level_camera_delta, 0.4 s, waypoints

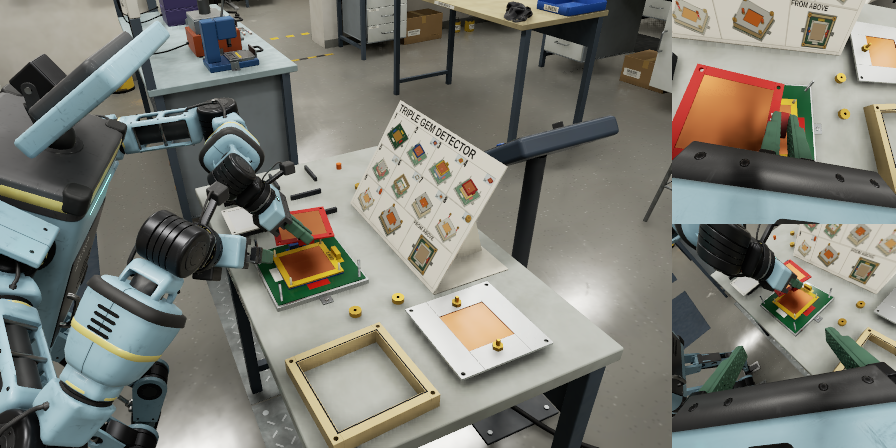R -198 522 726, 15 64 75, 98 0 -20, 110. L -97 638 947, 62 77 13, 21 -1 -98, 10. Base. Camera 749, -3 54 84, 100 5 0

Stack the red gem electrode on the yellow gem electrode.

R500500500500500500500 L521528455500479499490
